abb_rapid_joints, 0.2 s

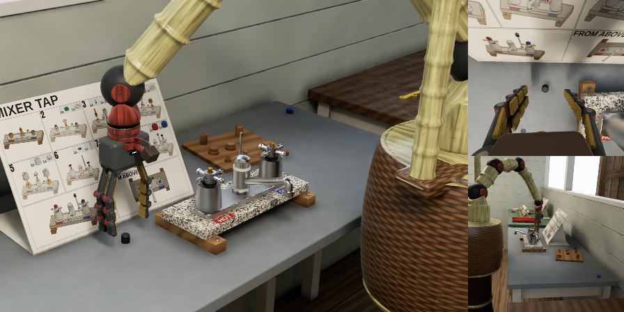R joints -55 40 30 71 0 39 44, 412 546 57, -1 -1 -100, 18 -98 1, 82. Torso joints 294. Base. Camera -808 1242 810, 72 -57 -40, -60 -80 4
MoveAbsJ [-55.0,40.1,30.1,70.6,0.0,39.5,44.5], vmax, fine, tool0;
g_MoveTo 82.3;
Set_torso [293.7];
Set_base [0.0,0.0,0.0];

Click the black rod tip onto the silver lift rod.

MoveAbsJ [-55.0,40.2,30.2,70.5,0.0,39.3,44.4], vmax, fine, tool0;
Set_base [0.0,0.2,0.0];
